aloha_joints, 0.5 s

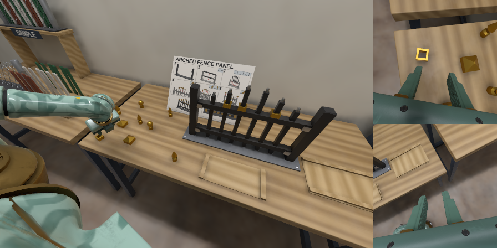R joints 127 95 -73 120 139 -123 -113, 408 -463 394, 50 0 -86, 0 -100 0, 28. L joints 80 98 -97 114 72 -84 -41, 347 610 75, 8 51 -86, 99 -13 1, 47. Torso joints 232. Base. Head 35 44. Camera 180 48 549, 59 42 -69, 58 -82 0
[1.402, 1.718, -1.692, 1.994, 1.259, -1.473, -0.721, 0.42, 2.213, 1.666, -1.274, 2.087, 2.419, -2.147, -1.966, 0.26, 0.232, 0.000, 0.000, 0.000, 0.616, 0.764]

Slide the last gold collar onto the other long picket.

[1.365, 1.742, -1.707, 1.831, 1.285, -1.332, -0.833, 0.42, 2.213, 1.665, -1.274, 2.087, 2.419, -2.148, -1.965, 0.26, 0.232, 0.000, 0.000, 0.000, 0.616, 0.764]
